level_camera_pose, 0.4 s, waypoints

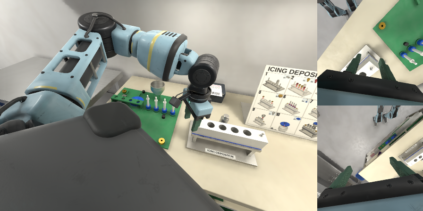R 424 104 -125, 0 100 0, -67 0 75, 110. L 121 369 311, 1 100 1, -25 0 97, 52. Base. Head 48 43. Camera 1408, 0 68 74, 100 0 0
R606526219500600500433500575110 L530592328501600501475500597052 B500500500 E500500

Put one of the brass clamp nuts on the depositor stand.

R606526218500600500433500575110 L510602328500600501449500586045 E496500
